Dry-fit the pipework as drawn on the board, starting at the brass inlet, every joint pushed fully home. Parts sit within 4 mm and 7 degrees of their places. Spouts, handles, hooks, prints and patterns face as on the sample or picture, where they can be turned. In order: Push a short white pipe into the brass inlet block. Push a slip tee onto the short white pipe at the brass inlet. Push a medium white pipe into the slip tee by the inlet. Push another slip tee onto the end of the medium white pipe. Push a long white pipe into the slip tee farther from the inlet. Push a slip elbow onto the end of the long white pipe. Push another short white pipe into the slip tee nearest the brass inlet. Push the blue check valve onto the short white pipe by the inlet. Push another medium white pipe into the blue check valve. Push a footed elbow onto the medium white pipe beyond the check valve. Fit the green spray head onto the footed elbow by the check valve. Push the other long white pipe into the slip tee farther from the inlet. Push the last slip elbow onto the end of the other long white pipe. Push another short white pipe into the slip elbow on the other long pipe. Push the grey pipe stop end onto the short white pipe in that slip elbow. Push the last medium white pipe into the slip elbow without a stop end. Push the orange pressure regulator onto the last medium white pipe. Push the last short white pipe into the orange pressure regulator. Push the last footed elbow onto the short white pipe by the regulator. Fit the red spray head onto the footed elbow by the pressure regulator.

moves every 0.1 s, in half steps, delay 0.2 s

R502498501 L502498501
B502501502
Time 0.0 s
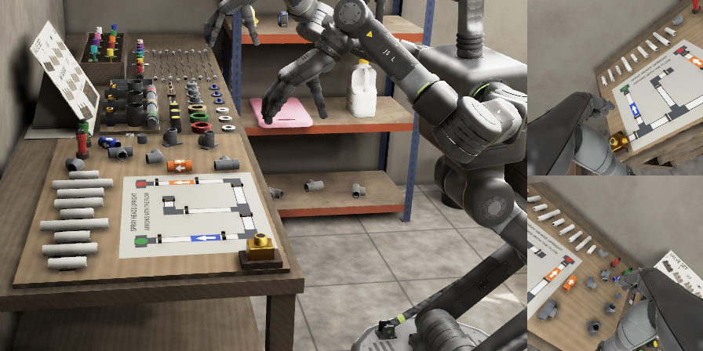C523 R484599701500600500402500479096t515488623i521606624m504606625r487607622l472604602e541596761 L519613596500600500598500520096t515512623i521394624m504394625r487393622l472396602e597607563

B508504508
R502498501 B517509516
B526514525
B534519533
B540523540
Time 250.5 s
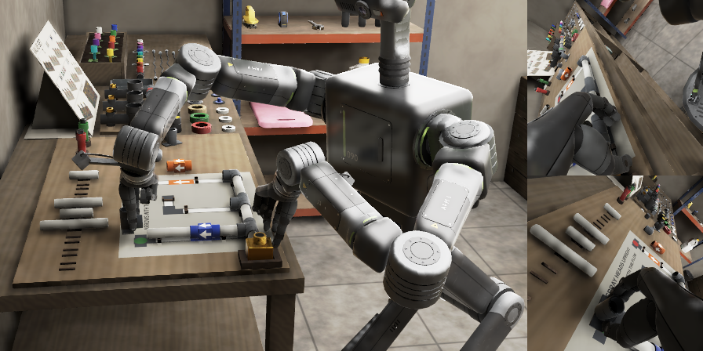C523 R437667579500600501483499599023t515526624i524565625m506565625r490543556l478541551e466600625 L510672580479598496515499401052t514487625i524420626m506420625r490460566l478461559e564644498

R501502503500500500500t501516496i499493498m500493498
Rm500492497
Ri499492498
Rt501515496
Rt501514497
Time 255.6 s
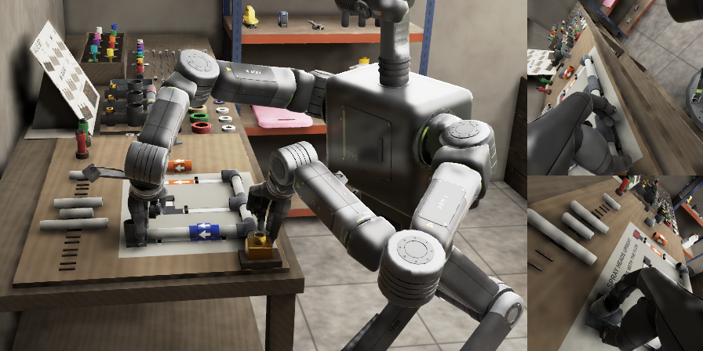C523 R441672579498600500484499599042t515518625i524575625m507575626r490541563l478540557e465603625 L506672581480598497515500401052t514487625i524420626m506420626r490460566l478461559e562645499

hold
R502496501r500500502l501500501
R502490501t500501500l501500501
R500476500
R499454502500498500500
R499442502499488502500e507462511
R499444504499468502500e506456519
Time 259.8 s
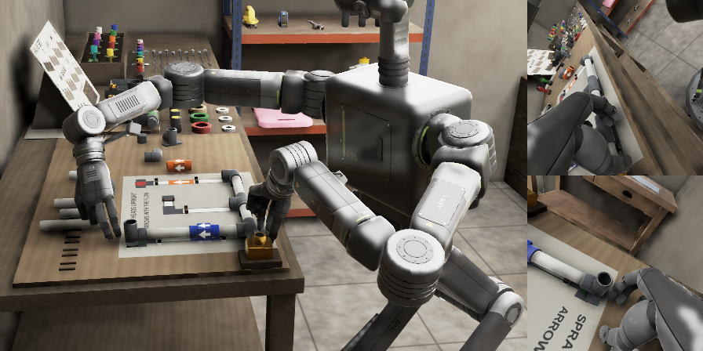C523 R426672584521598503515500401042t515518625i524575625m507575626r490541566l479540559e456618667 L506672581480598497515500401052t514487625i524420626m506420626r490460566l478461559e562645499

hold
hold
R505496498
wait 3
R508496501 L500498500
R515496501 L494498498
R521498501498500499500 L486498497
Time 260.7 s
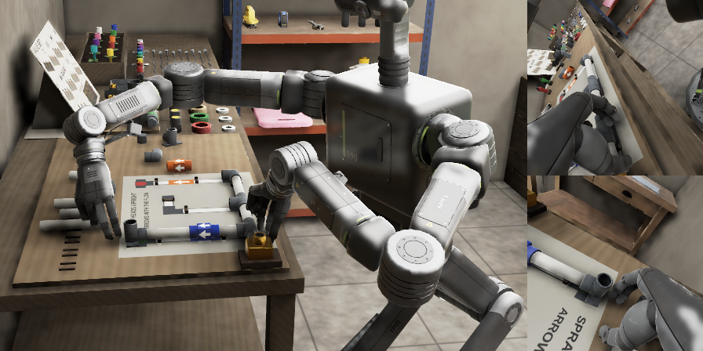C523 R426672584521598503515500401042t515518625i524575625m507575626r490541566l479540559e456618667 L506672581480598497515500401052t514487625i524420626m506420626r490460566l478461559e562645499

R525500503 L481498495
R522500504 L481498495m499499500
R520500503 L485498494m498499500
R519502501i502502501 Lm496499500
R520502499i503503501 L488498493t499500499m495499500
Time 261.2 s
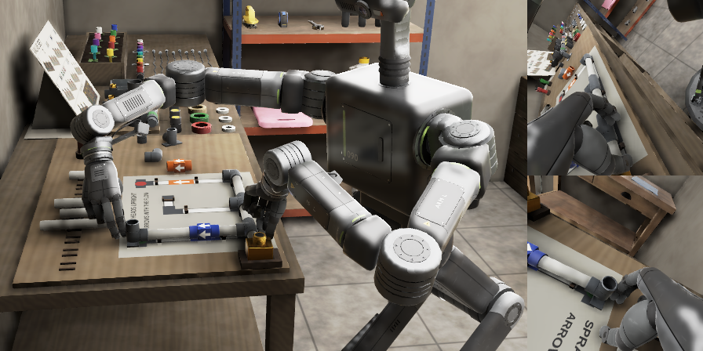C523 R430672584520598502513499401041t515518625i521574625m507575626r490541566l479540559e456618670 L504672581481598498514500401052t516487625i524420626m510421625r490460566l478461559e561645500

R522502499i504503501 Lm494499500
R523502500e500494500 Lm493499501
R525502501i506503501 Lt498501500m493500501
R528502500 Lm492500501
R528504500i507502500 L485498494t498501500
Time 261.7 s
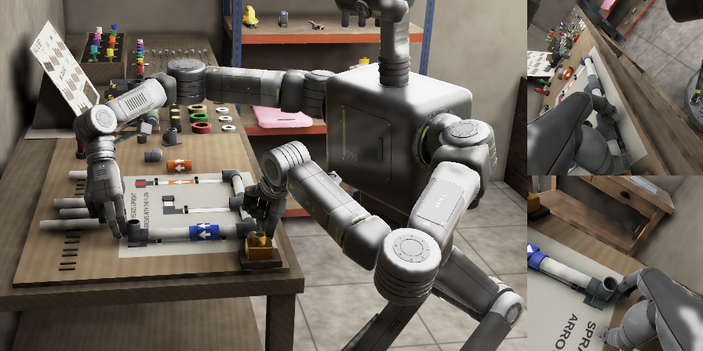C523 R431672585520598501512499401041t515519625i520575625m506575626r490541566l479540559e457617672 L504672580481598498513500401051t516486624i524420626m510419625r490460566l478461559e561645500

R528504500 Lt498501500
R527502502i508501500 L484496492m493501501
R527502502i508500500 Lm492501501
R528502500i509499500 L486496493t498502500
Lt497502500
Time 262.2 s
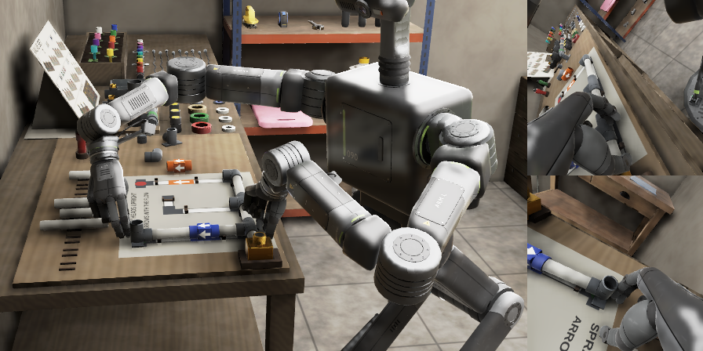C523 R432672585519598501512499401043t515519625i520577625m506575626r490541566l479540559e457616673 L505672581481598498512500401051t516486624i524420626m509419625r490460566l478461559e561645500

R526502499 Lm491502500
R528502500i509498500 L486498493t498502500
R530502500 Lm491503500
R532502501i509498500 L485496490
Ri510498500 L485496490
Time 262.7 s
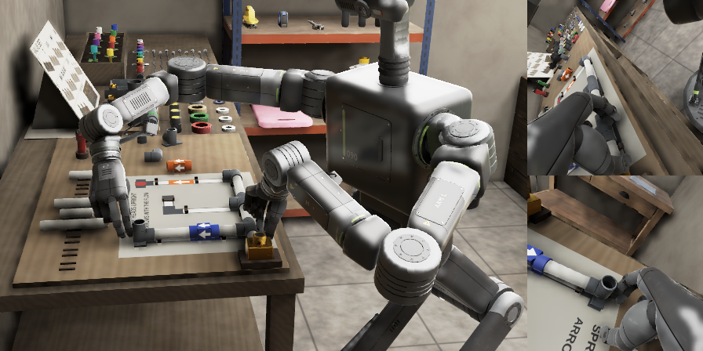C523 R433671585519598501511499401042t515519625i522577625m506575626r490541566l479540559e457616674 L505672581482598498512500401052t514486624i524420626m507419625r490460566l478461559e561645500

R534504500i510497500
R539506499 L478496490
R542506501i510498500 L474498488m492504500
R542508503 L473498488t500501500m491504500
Ri511499500
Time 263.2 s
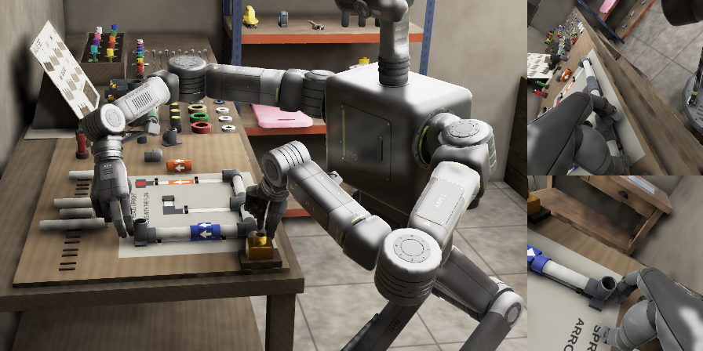C523 R433671585518598500510498400041t515519625i522575625m506575626r490541566l479540559e457616675 L505672581482598499511501401053t514487624i524420626m507419625r490460566l478461559e561645499

hold
R535508498 L476500489
R523508496 L486500491t499500501m490505500
R510506495 L501500492
R498504493 L514500492t500499500
